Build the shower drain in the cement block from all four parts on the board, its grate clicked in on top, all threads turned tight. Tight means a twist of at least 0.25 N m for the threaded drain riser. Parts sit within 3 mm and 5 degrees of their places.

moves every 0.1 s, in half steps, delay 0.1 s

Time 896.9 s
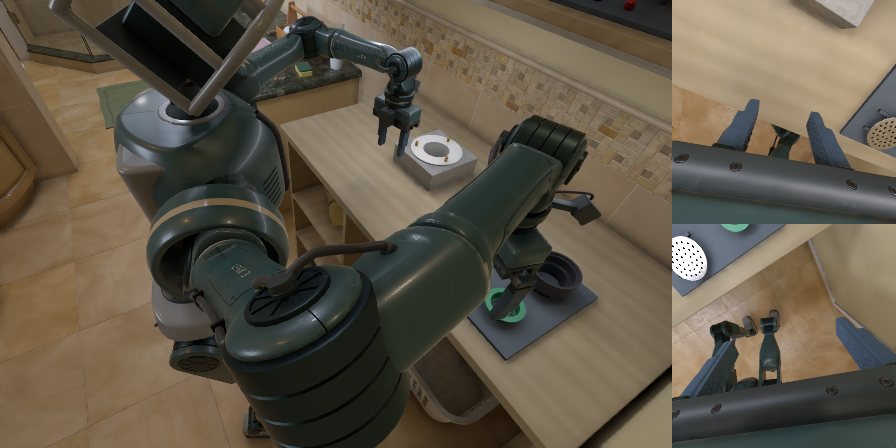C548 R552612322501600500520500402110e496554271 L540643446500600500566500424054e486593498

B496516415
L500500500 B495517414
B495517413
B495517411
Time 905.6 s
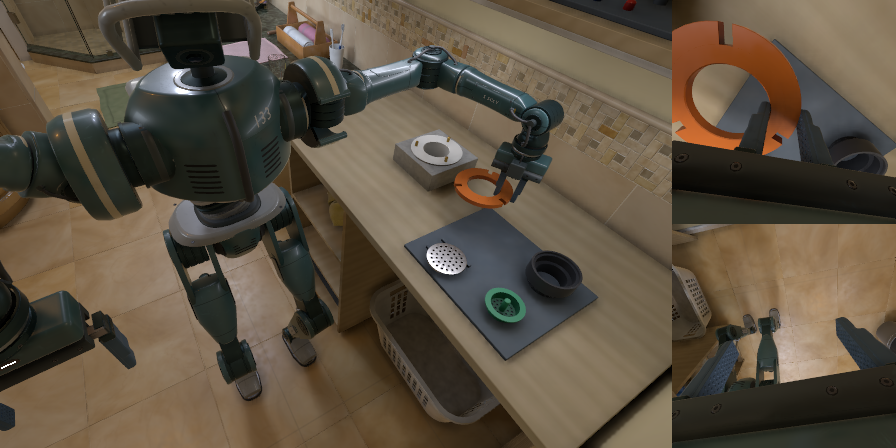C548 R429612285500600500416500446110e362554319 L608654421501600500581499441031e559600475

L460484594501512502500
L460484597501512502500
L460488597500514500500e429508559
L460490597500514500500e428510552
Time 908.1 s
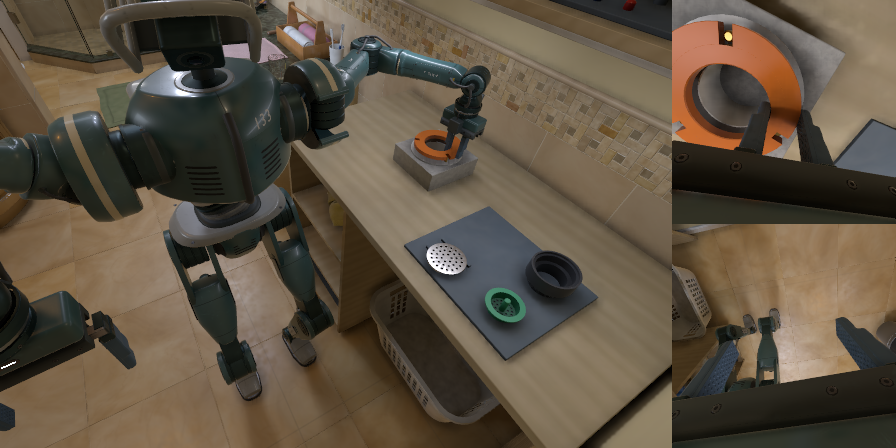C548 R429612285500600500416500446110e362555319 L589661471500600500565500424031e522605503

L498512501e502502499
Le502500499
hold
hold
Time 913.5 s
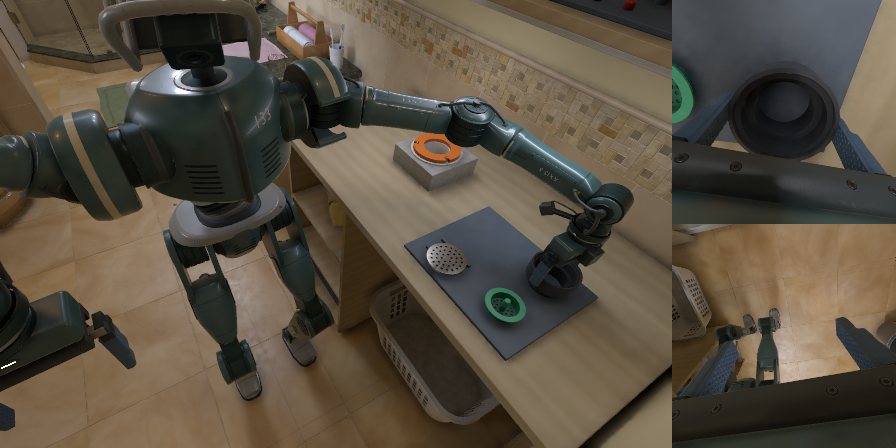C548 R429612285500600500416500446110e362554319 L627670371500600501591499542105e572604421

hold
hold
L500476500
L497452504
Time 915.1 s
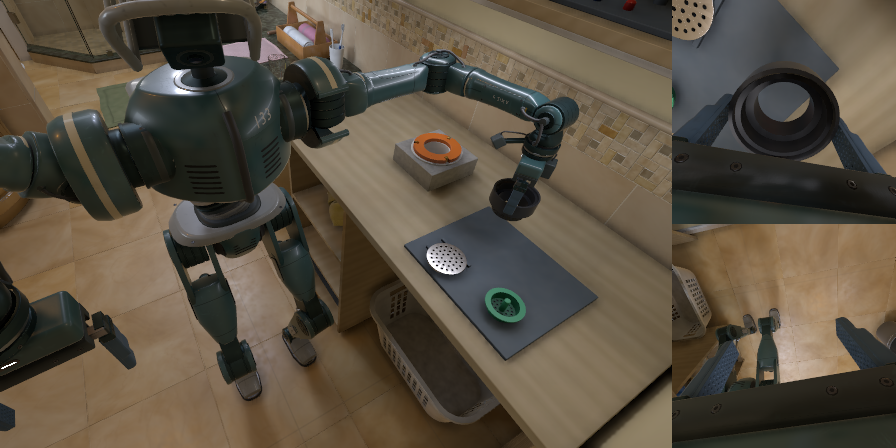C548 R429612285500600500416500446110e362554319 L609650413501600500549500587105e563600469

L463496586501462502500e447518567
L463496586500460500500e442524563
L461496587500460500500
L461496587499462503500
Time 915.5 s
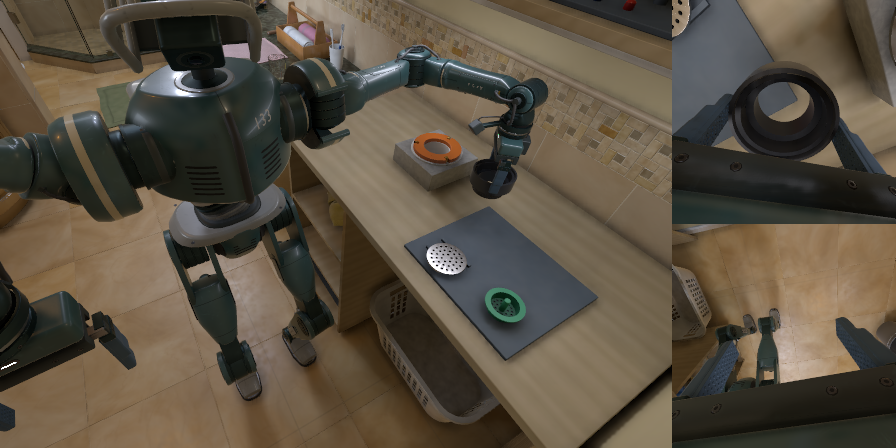C548 R429611285500600500416500446110e362554319 L602649431501600500522500597105e552604484

L462498589501462502500
L463498586500460500500
L463498586500460500500e431496544
L461498587500460500500e425488543
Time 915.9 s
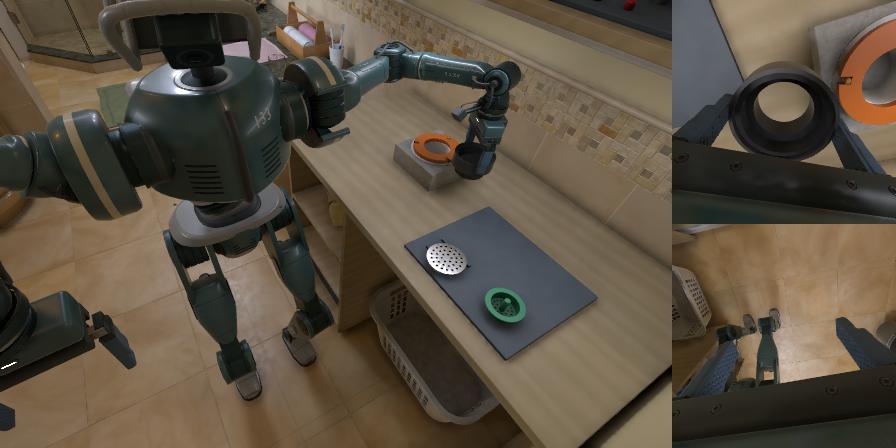C548 R429612285500600500416500446110e362554319 L594648450501600500494500600105e538606495

L461498587501462502500e425476538
L461498587501462502500
L462498589500466500500
L464498588500472500500
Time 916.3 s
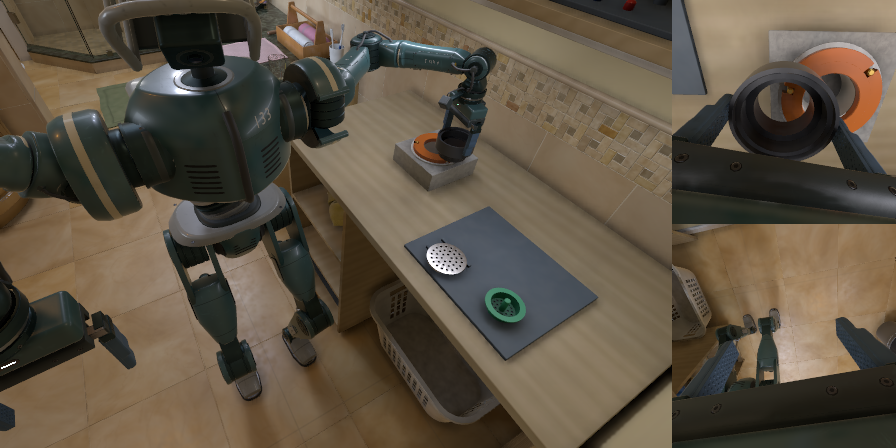C548 R429612285500600500416500446110e362554319 L586648468500600500467500594105e523602503

L469500572500482500500
L478500549e462504508
L489500523e486504503
L497500508e494506501
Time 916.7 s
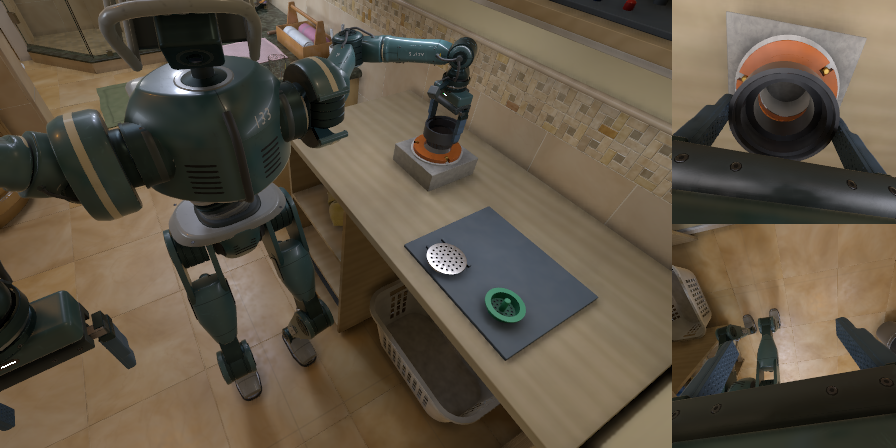C548 R429612285500600500416500446110e362554319 L580648481501600500457500590105e510602507

Le500502500
hold
hold
L500512500501500502500
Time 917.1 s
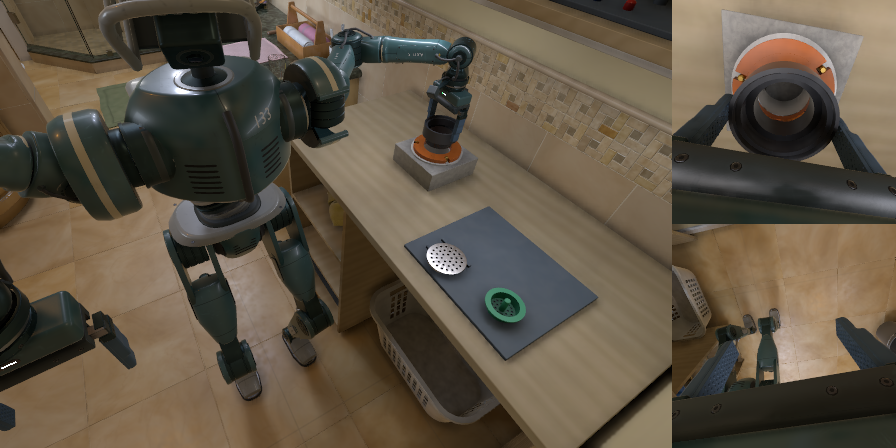C548 R429612285500600500416500446110e362554319 L580648482500600500457500590105e510603507

L500526500
L500530500
L500524500
L500520500
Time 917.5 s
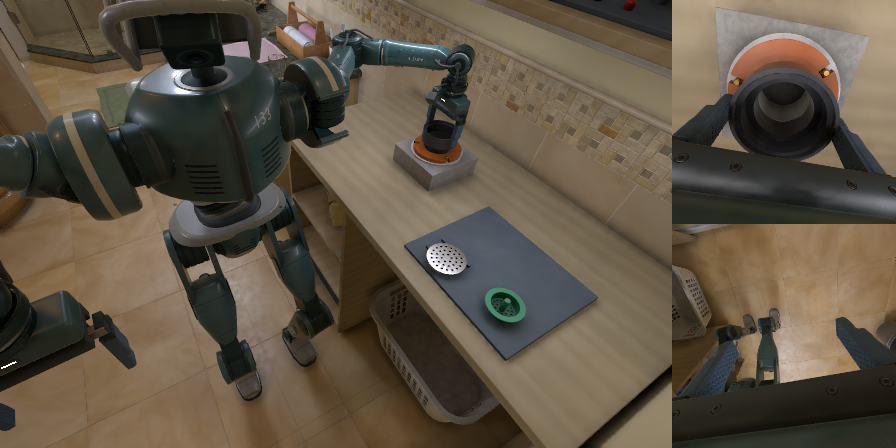C548 R429612285500600500416500446110e362554319 L580653482499600501457499590105e510603507

L499520498
hold
L500504500
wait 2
L500504500499544503508e500506500
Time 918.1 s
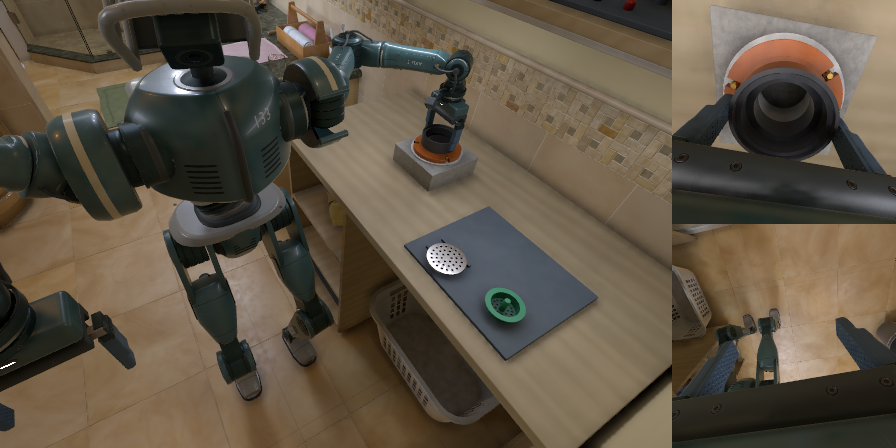C548 R429612285501600500416500446110e362554319 L580656482500600501457499590105e510604507

L500504500498590501500
L500504500498612501500e500500500
L500504500500612500500
L500504500498614501500e498500501
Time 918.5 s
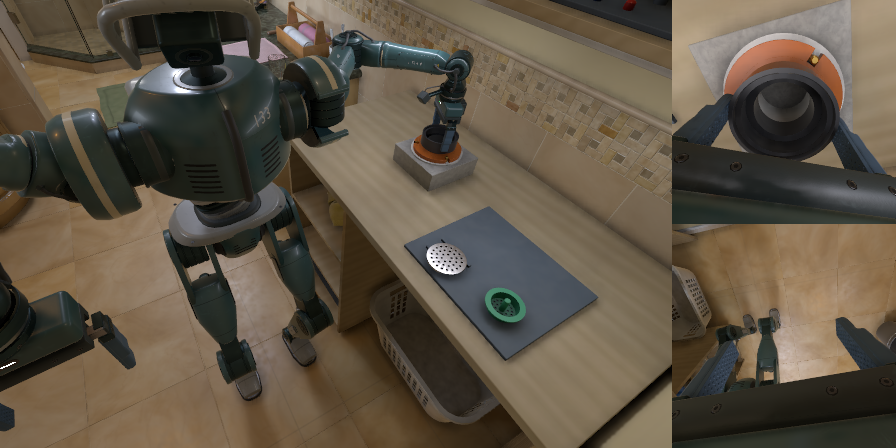C548 R429612285500600500416500446110e362553319 L580656482499600501505499600105e510604507

L500504500498614501500
L500504500498614501500e500502500
L499504498498614501500
L499504498498614501500e500500500
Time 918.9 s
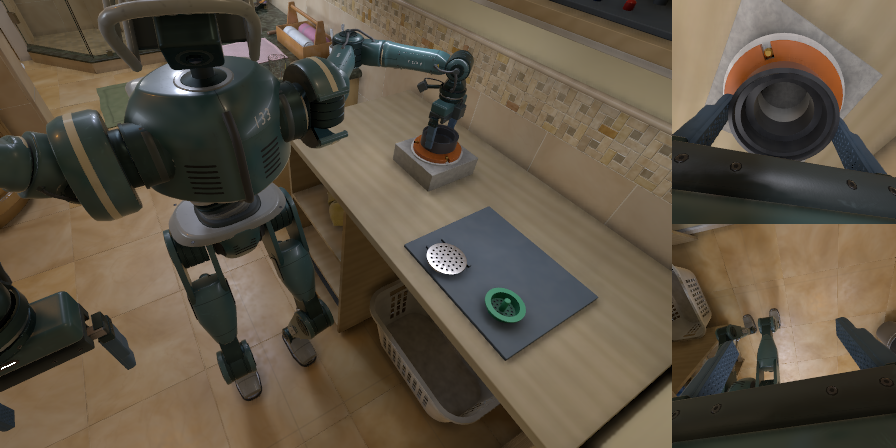C548 R429612285501600500416500446110e362554319 L580656482499600501575500566105e510603507

L499504498498614501500
L499504498498614501500e502504499
L499504498498614501500
L499504498498614501500e500500500
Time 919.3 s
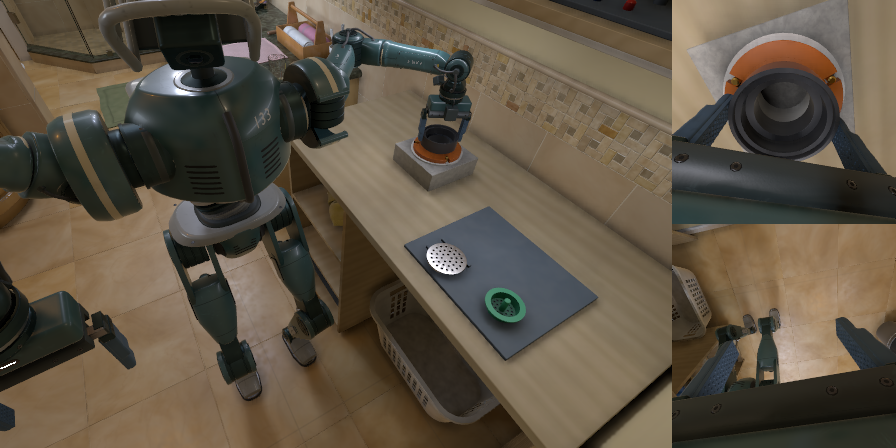C548 R429612285501600500416500446110e362554319 L580656482500600501600500491105e510603507

L499504498498614501500
L499504498499614503500e500502500
L497504499499614503500
L497504499499614503500e500502500
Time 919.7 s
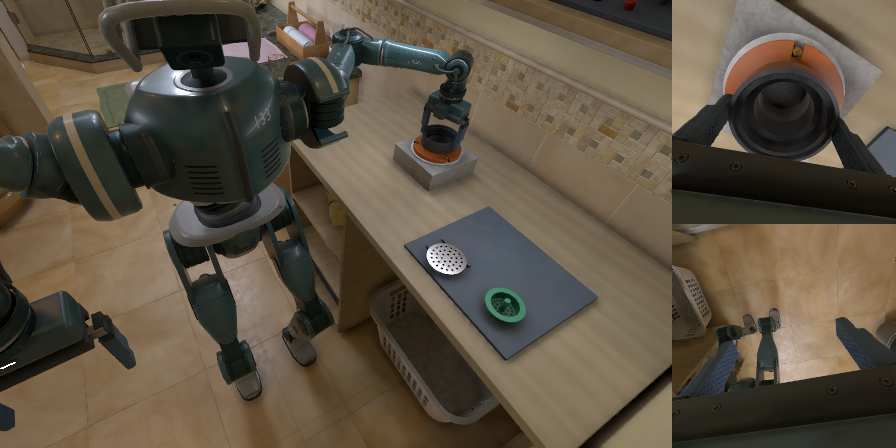C548 R429612285501600500416500446110e362554319 L580656482500600501562501422105e510602507

L497504499499608503500
L497504499499570503500
hold
hold
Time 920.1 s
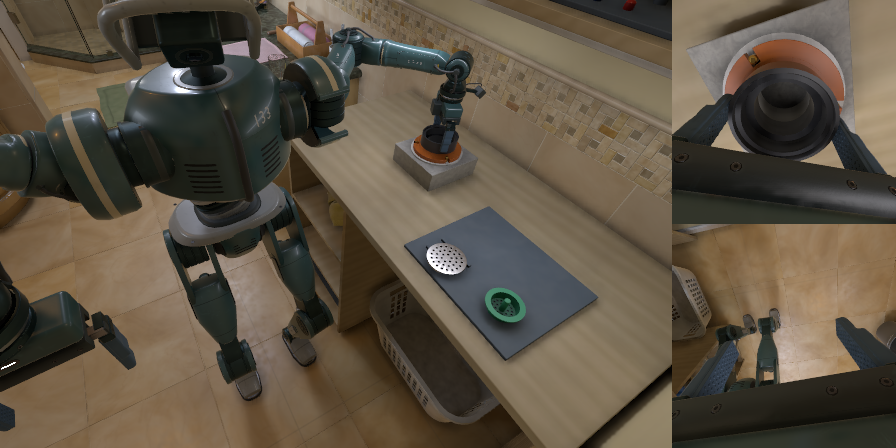C548 R429612285500600500416500446110e362553319 L580656482500600501498501400105e510602507

L497504499498502501500
hold
hold
L500500500500500500500
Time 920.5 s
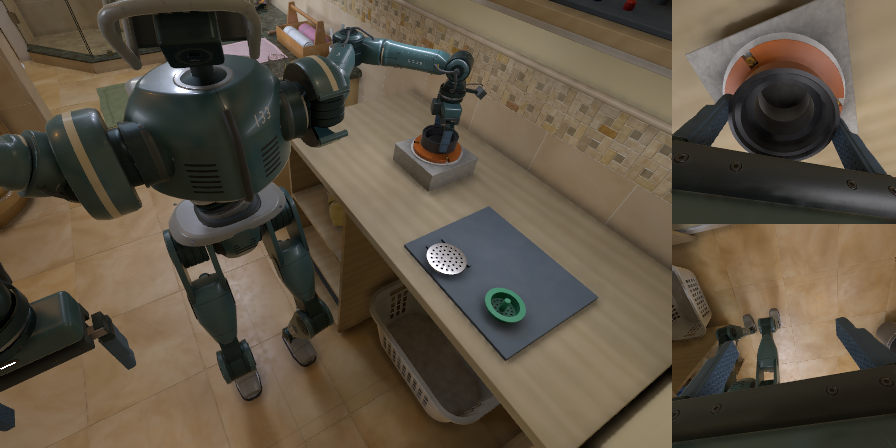C548 R429612285500600500416500446110e362553319 L580656482500600501496501400105e510602507

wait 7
L500500500500500500510
hold
hold
L500502500500472500500
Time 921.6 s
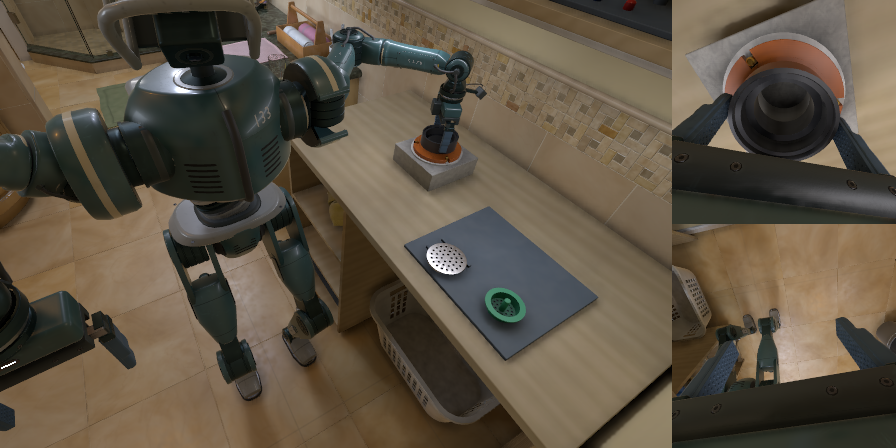C548 R429612285500600500416500446110e362553319 L580656482500600501496501400110e510602507

L497504499500430500500e502500499
L497504499501400502500e500506500
L500502500501390502500
L500500500500388500500e502506499
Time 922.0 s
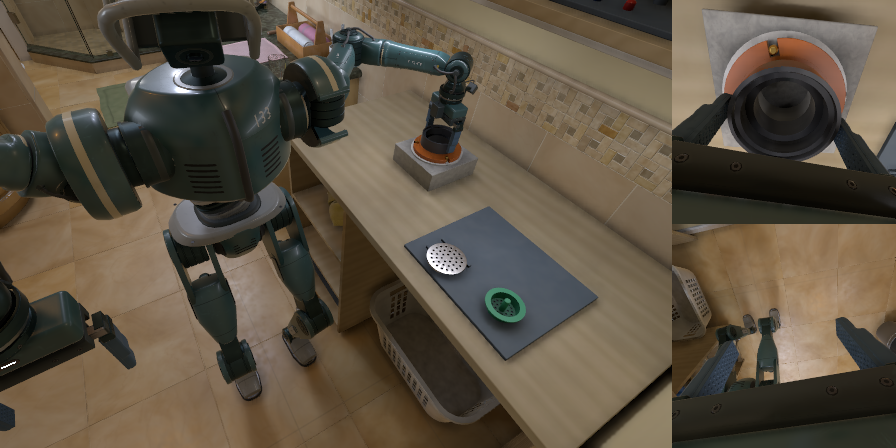C548 R429612285500600500416500446110e362553319 L580657482499600501546501411110e510602507

L500500500500388500500
L500500500500388500500e500502500
L500500500500390500500e502502499
L500500500502390499500
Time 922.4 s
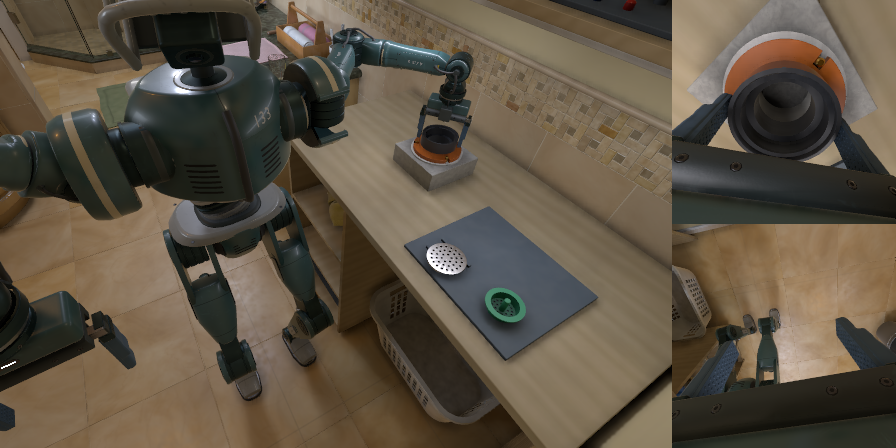C548 R429612285500600500416500446110e362553319 L580657482499600500596501471110e510602507

L500500500503388501500e500504500
L500500500501388502500
L500500500500390500500e502506499
L500500500502390499500
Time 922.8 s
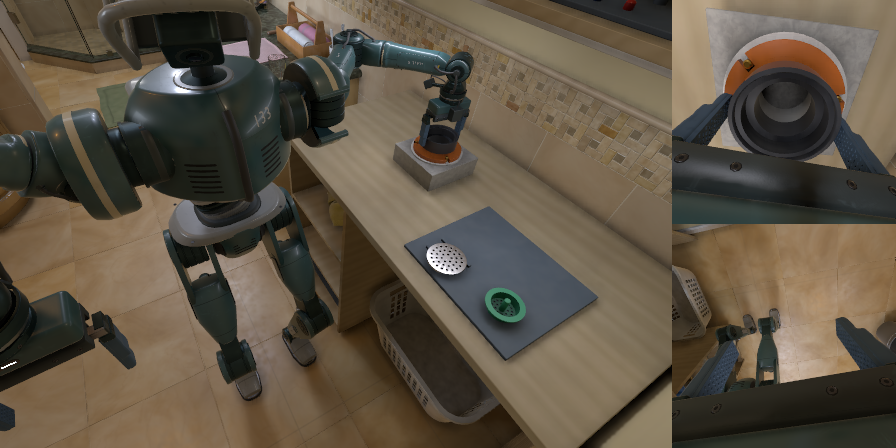C548 R429612285500600500416500446110e362553319 L580657482499600500588501548110e510603507

L500500500502388499500e500506500
L500500500500388500500
L500500500500388500500e502508499
L500500500501388502500
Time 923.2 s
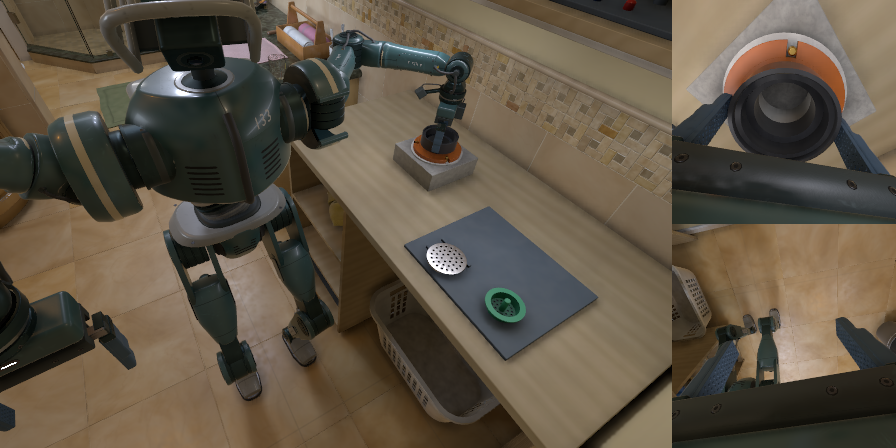C548 R429612285501600500416500446110e362554319 L580657482499600500527500596110e510604507

L500500500501390502500e502506499
L500500500502390499500e497512499
L500500500502390499500
L500502500500388500500e502504499
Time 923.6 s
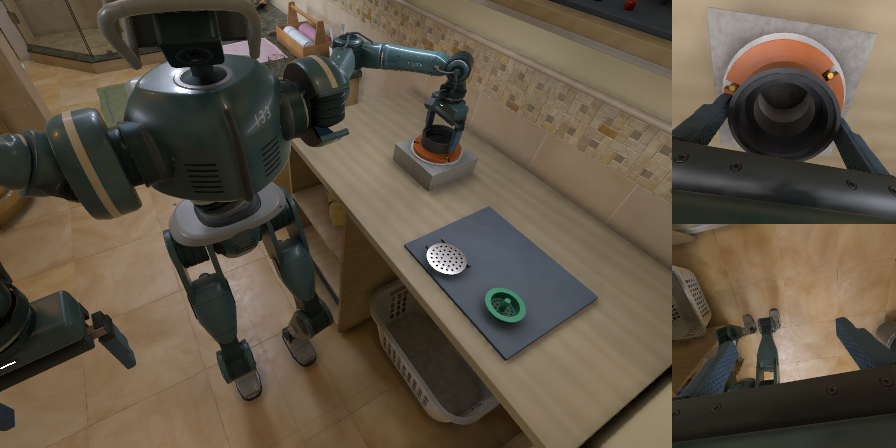C548 R429611285500600500416500446110e362553319 L580657482499600500450499587110e510605507

L500502500501388502500
L500500500501390502500e500508500
L500498500503390501500
L500500500502388499500e497512499
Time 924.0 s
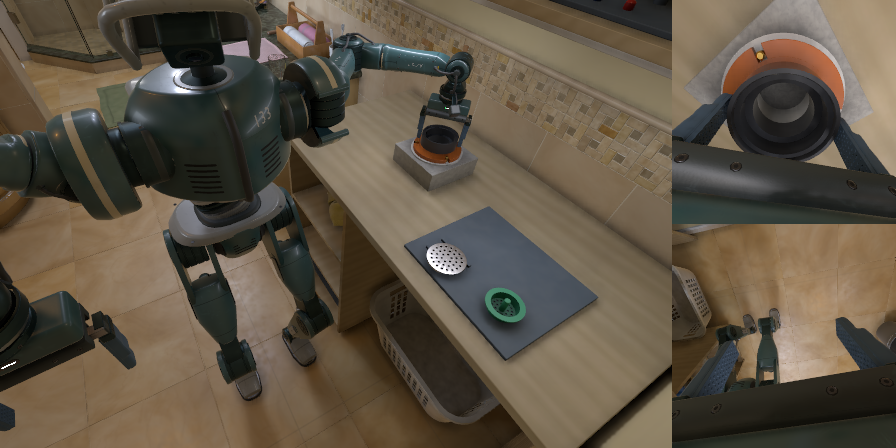C548 R429612285500600500416500446110e362553319 L580657482499600500403499525110e510605507

L500500500502388499500
L500500500500390500500e502506499
L500500500500390500500e502508499
L500500500500416500500
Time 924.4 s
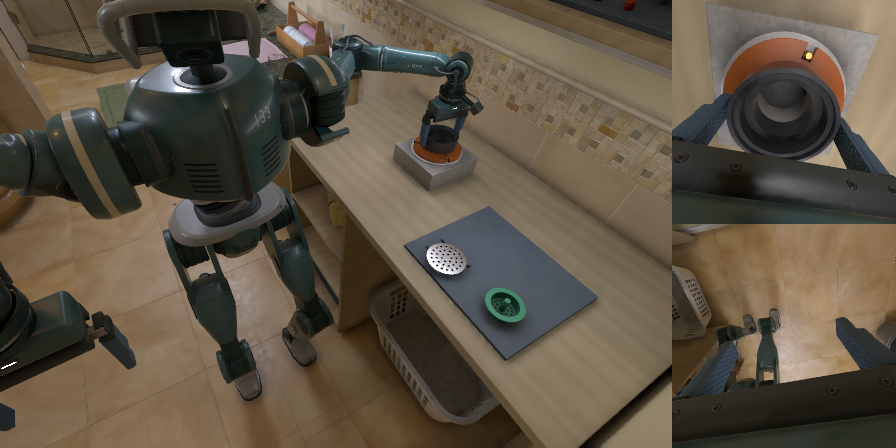C548 R429612285500600500416500446110e362553319 L580657482499600500414500448110e510607507

L500500500500458500500
hold
hold
L500500500500502500497
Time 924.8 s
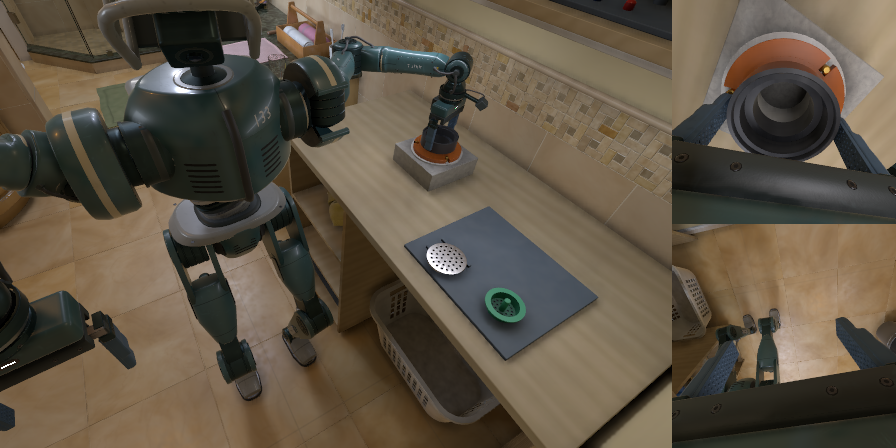C548 R429612285500600500416500446110e362553319 L580657482499600500432500426110e510608507

hold
hold
L500500500500500500497
hold
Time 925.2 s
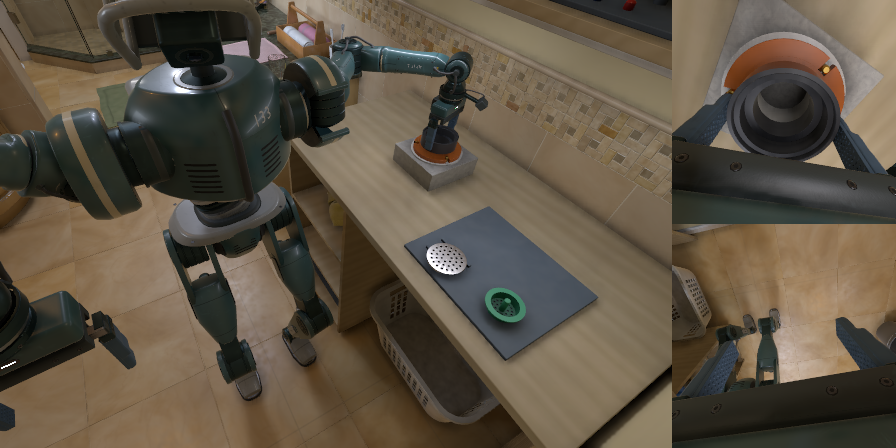C548 R429612285500600500416500446110e362553319 L580657482499600500432500427106e510608506

hold
hold
L498500501500528500500
L498500501500572500500e500498500
L500500500500602500500
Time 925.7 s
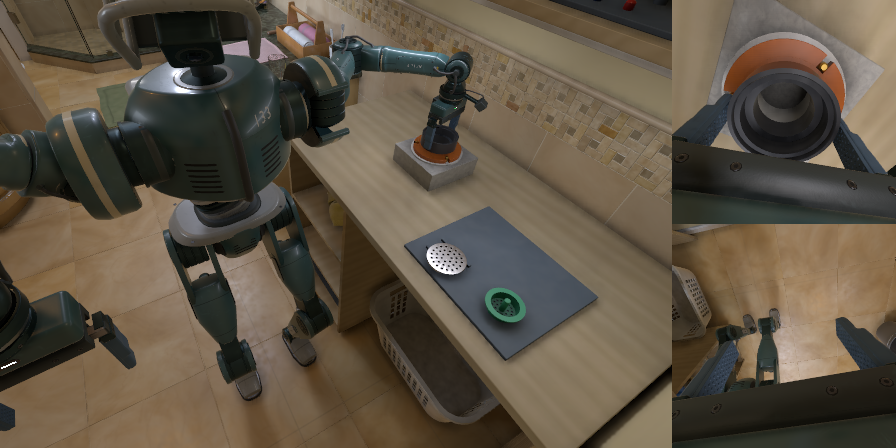C548 R429612285500600500416500446110e362553319 L580657482500600500423500437106e510607507

L500500500498610501500e498498501
L500500500498612501500
L500500500498612501500e498496501
L500500500500612500500
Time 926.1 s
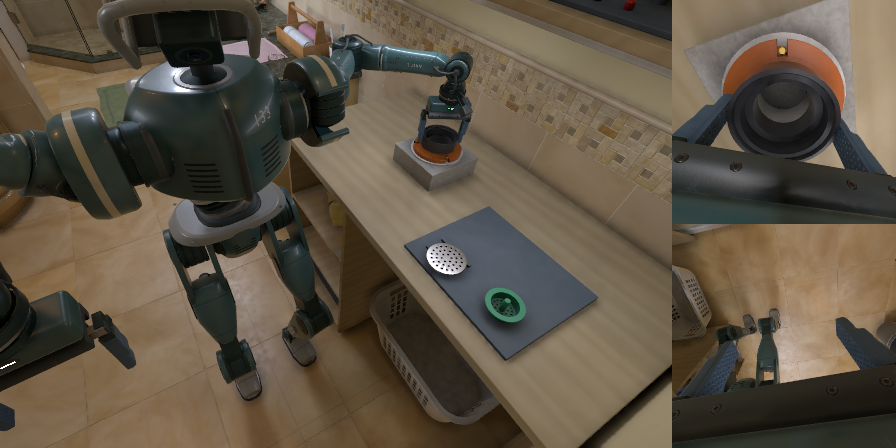C548 R429612285500600500416500446110e362553319 L580657482499600500400499510106e510606507

L500500500500612500500e498498501
L500500500500612500500
L500500500498612501500e498498501
L500500500498612501500
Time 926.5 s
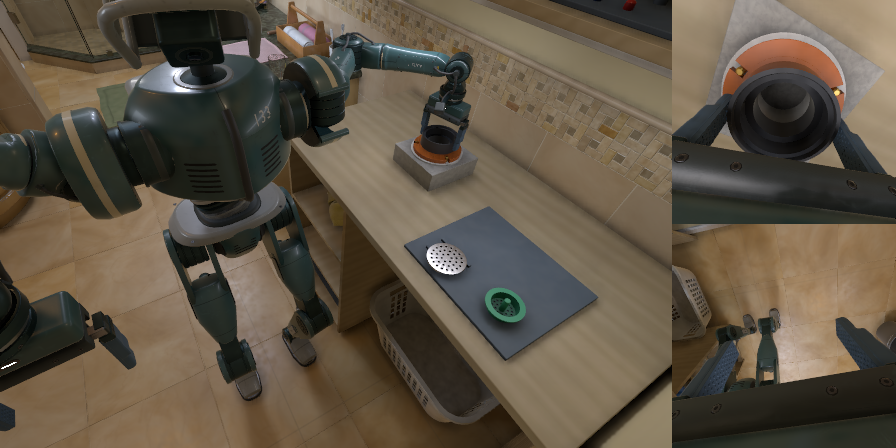C548 R429612285500600500416500446110e362553319 L580657482499600501438499578106e510605507

L500500500497612499500e498496501
L500500500499612498500
L500500500499610498500e500498500
L500500500497612499500
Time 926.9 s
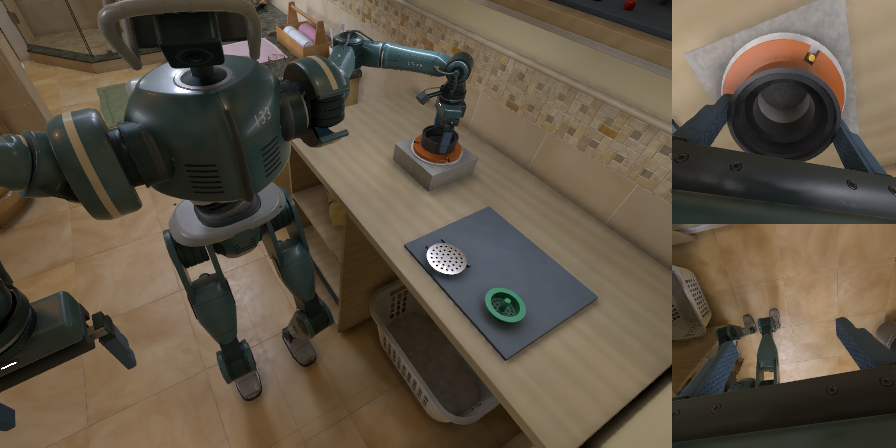C548 R429612285500600500416500446110e362553319 L580657482499600501513499599106e510604507

L500500500498612501500e500502500
L500500500498612501500
L499500498498612501500e500498500
L499500498497612499500
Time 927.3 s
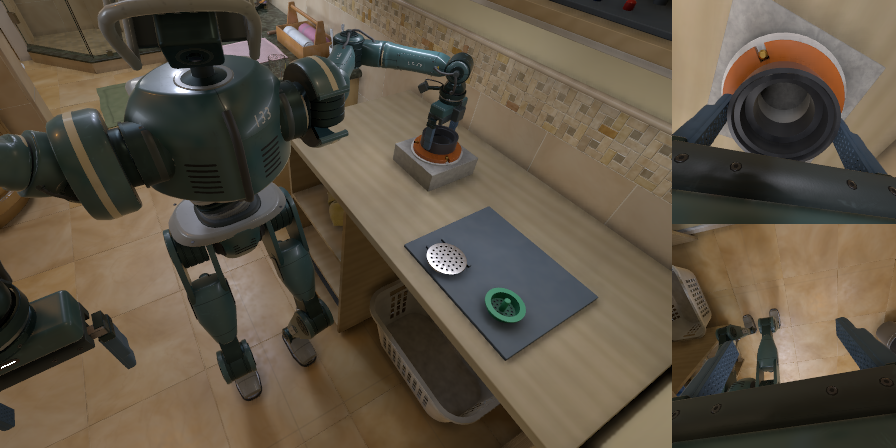C548 R429612285500600500416500446110e362553319 L580657482499600501580500559106e510603507

L499500498496612502500e500502500
L500500500498612501500
L500500500498612501500e500502500
L499500498498612501500
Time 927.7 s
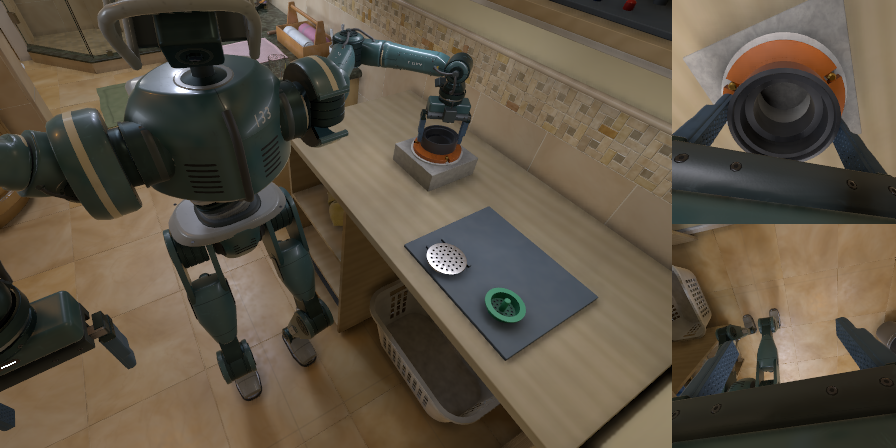C548 R429612285500600500416500446110e362553319 L580657482500600501599500483106e510603507

L499500498498610501500e500500500
L499500498498610501500
L499500498498612501500e498498501
L500500500498612501500
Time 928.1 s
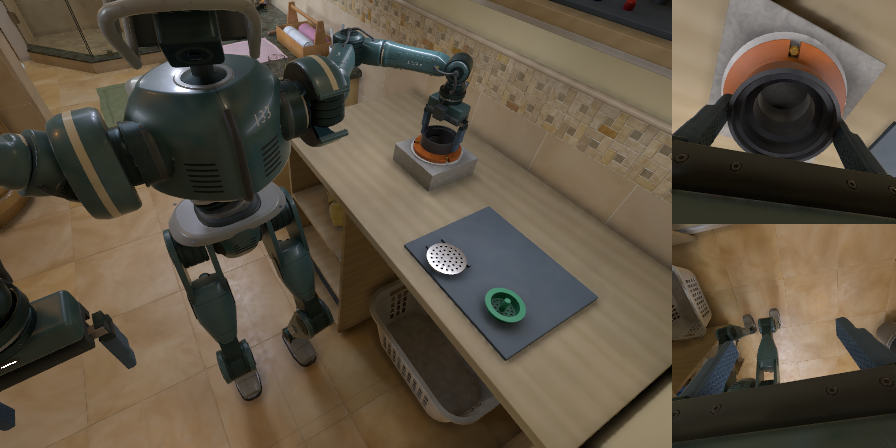C548 R429612285500600500416500446110e362553319 L580657482499600501557501418106e510602507

L500500500498612501500e500502500
L500500500498584501500
L499500498499542498500
hold
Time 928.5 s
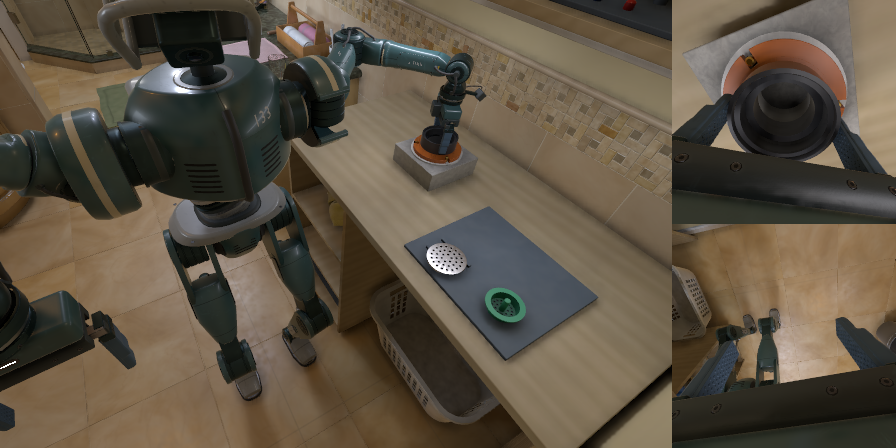C548 R429612285500600500416500446110e362553319 L580657482499600501494501400106e510602507

hold
L500500500498498501504
hold
hold
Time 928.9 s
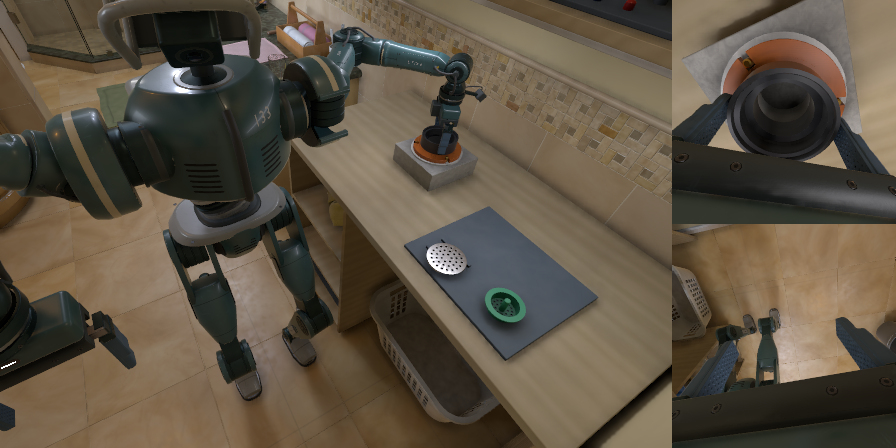C548 R429612285500600500416500446110e362553319 L580657482499600500492500400110e510601507

hold
L498500501500490500500
L498500501500452500500e502502499
L500500500501412502500
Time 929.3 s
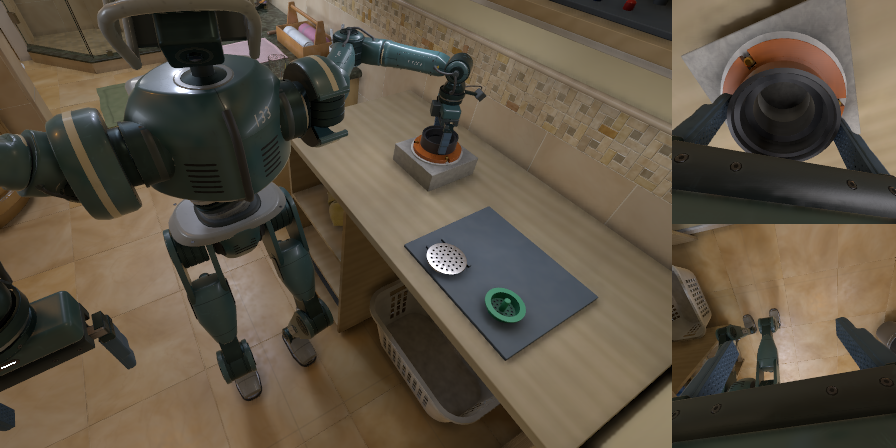C548 R429612285500600500416500446110e362553319 L580657482499600500498500400110e510602507

L500500500503392501500e500506500
L500500500502388499500
L500500500500388500500e500504500
L500500500500388500500e502504499
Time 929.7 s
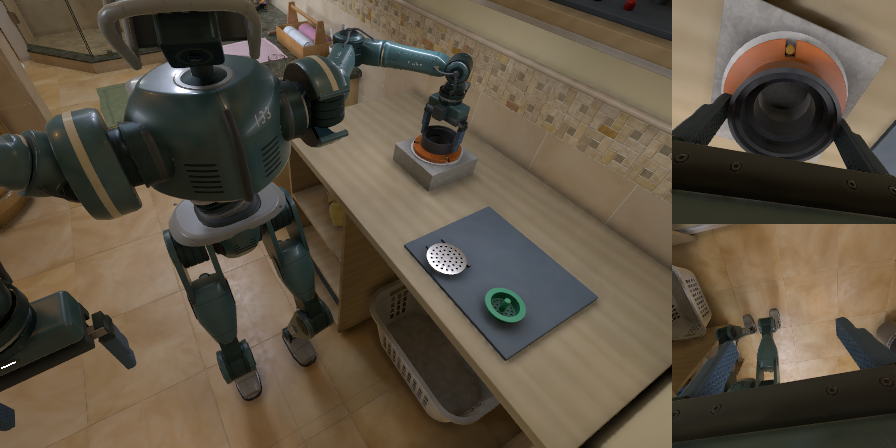C548 R429612285500600500416500446110e362553319 L580657482499600501568501426110e510602507

L500500500500388500500
L500500500502388499500e502500499
L500500500501388502500e500508500
L501500497500388500500
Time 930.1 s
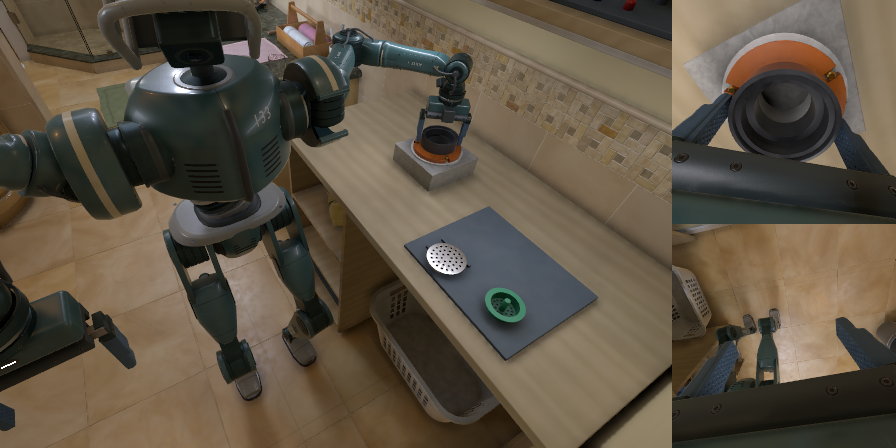C548 R429612285500600500416500446110e362553319 L580657482499600501600501498110e510602507

L500500500500388500500e502502499
L498500501503388501500
L500500500503388501500e500506500
L502500499500388500500
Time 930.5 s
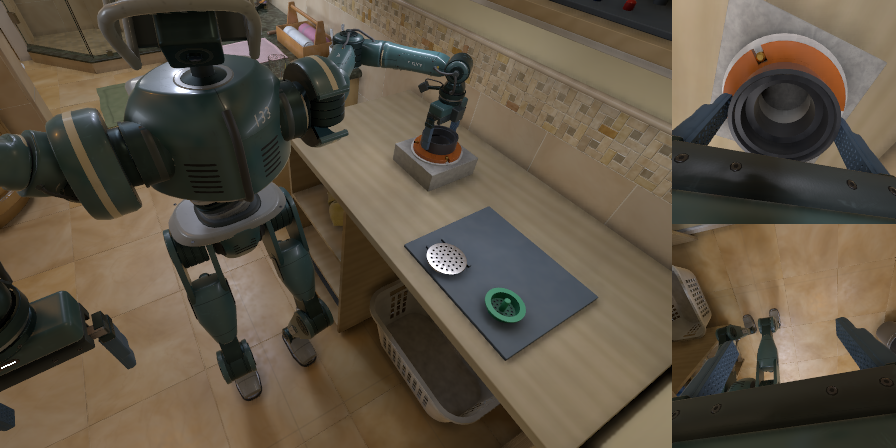C548 R429612285500600500416500446110e362553319 L580657482499600501571500570110e510603507

L500500500500388500500e502506499
L498500501502388499500e502504499
L500500500502390499500
L500500500500390500500e502504499
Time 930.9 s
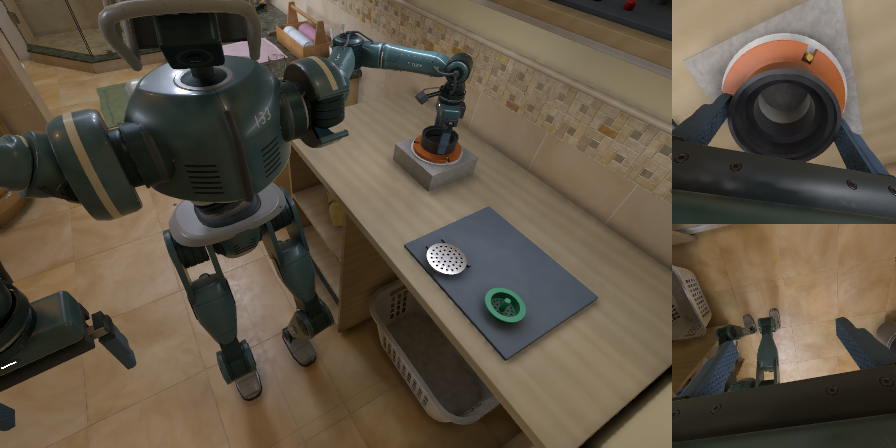C548 R429612285500600500416500446110e362554319 L580658482499600501499499600110e510604507

L500500500501388502500e504512498
L500500500501388502500
L500500500502388499500e502504499
L500500500502388499500
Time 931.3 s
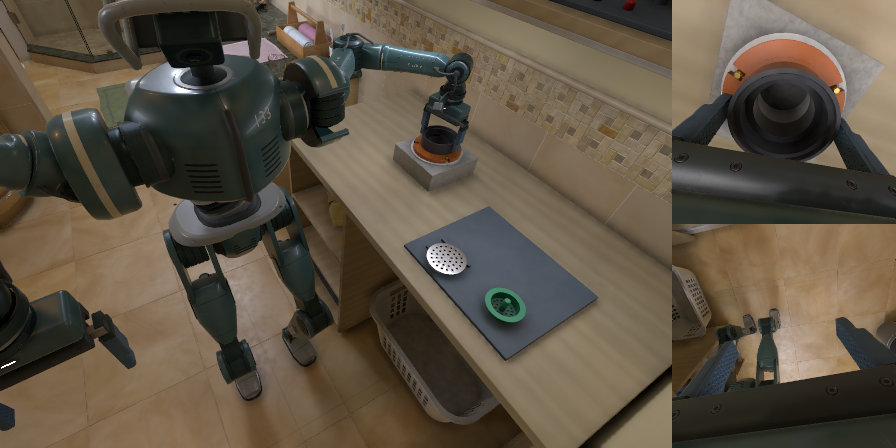C548 R429612285500600500416500446110e362553319 L580657482499600500428499569110e510605507

L500500500500388500500e502506499
L500500500500388500500e504508498
L500500500500388500500e499512498
L500500500501388502500
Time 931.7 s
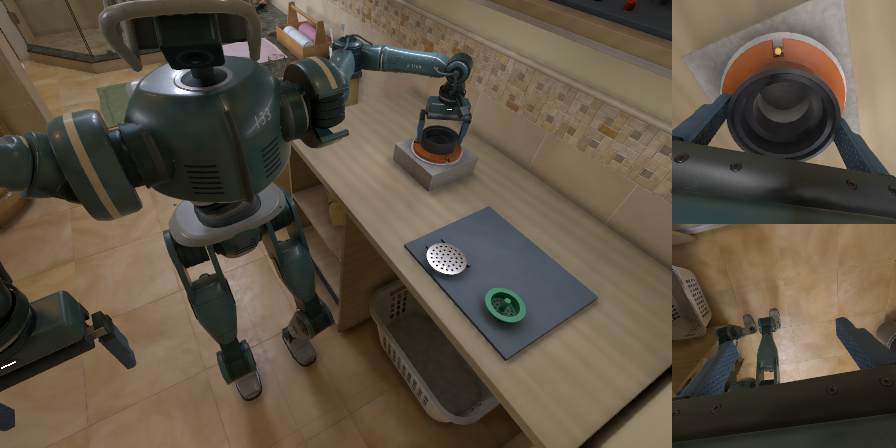C548 R429612285500600500416500446110e362554319 L580657482499600500400499496110e510606507

L500500500501388502500e502508499
L500500500500398500500
L500498500500436500500
L500500500
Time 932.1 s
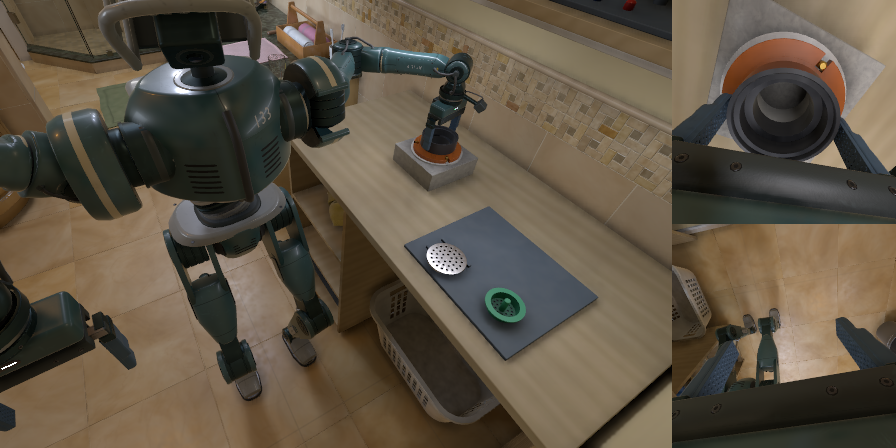C548 R429612285500600500416500446110e362553319 L580657482499600500429500429110e510608506

hold
hold
L500500500502500499497
L500500500502500499496
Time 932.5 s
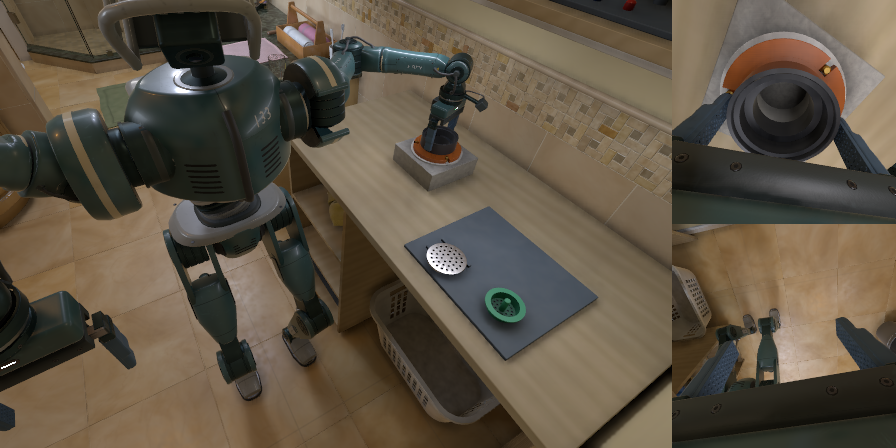C548 R429612285500600500416500446110e362553319 L580657482499600500432499427110e510608506

hold
L500500500498500501497
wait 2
L498500501498510501500
L498500501498550501500e502502499
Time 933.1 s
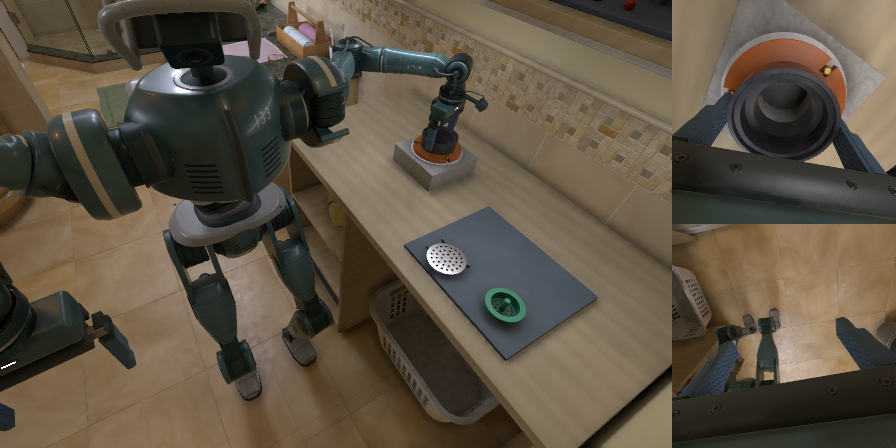C548 R429612285500600500416500446110e362553319 L580657482499600501432500426105e510608506

L498500501498588501500
L500500500498608501500e498498501
L500500500498612501500
L500500500498612501500e500496500
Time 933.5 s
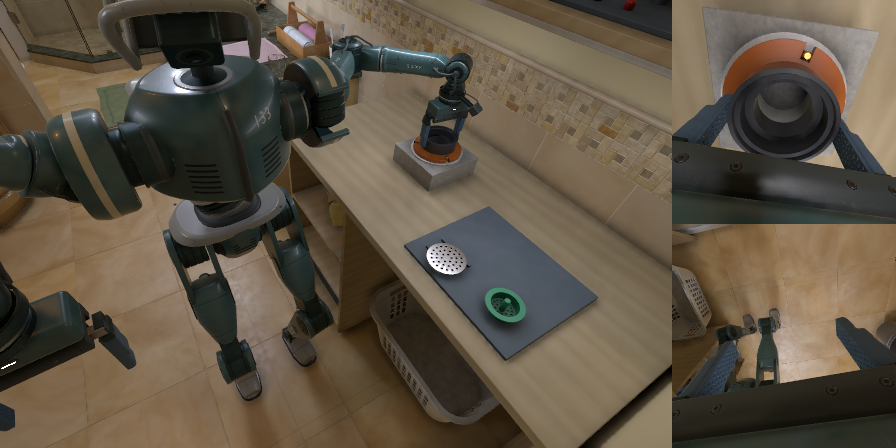C548 R429612285500600500416500446110e362553319 L580658482500600500405500470105e510607507

L498500501500612500500
L498500501500612500500e498496501
L500500500500612500500
L500500500498612501500e504496500
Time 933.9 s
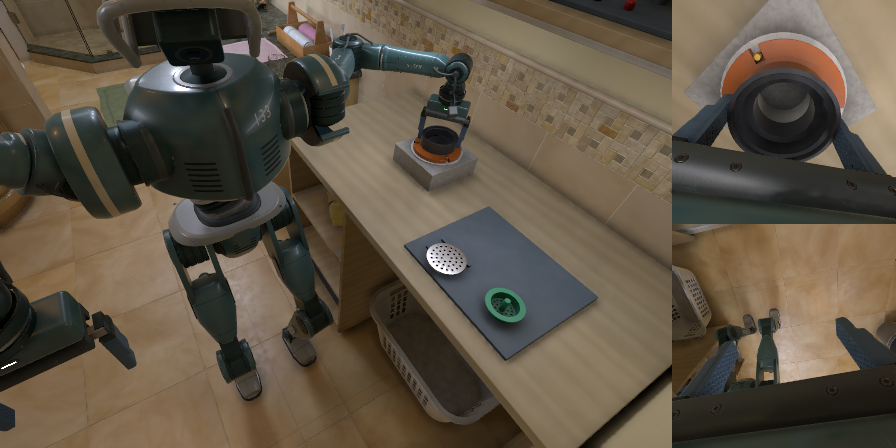C548 R429612285500600500416500446110e362553319 L580658482500600501412499548105e510606507

L500500500498612501500
L500500500498612501500e500500500
L500500500499612498500
L500500500497612499500e500494500
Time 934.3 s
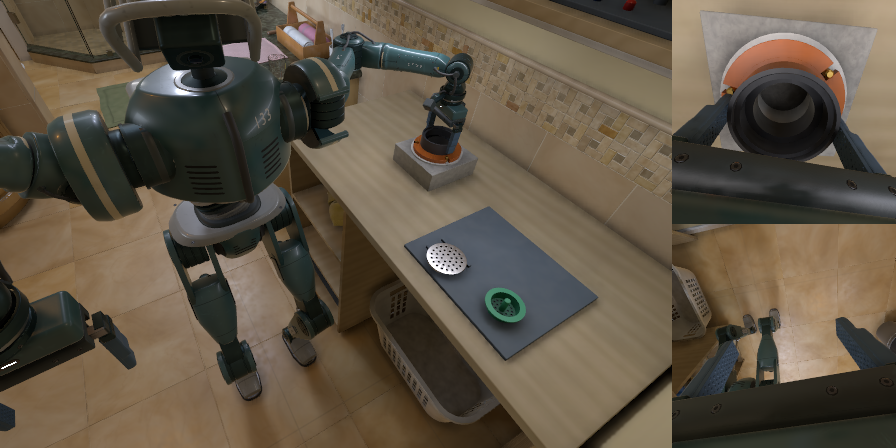C548 R429611285500600500416500446110e362554319 L580658482499600501473499596105e510605507

L500500500497612499500e500496500
L500500500498612501500
L500500500498612501500e500500500
L499500498498610501500
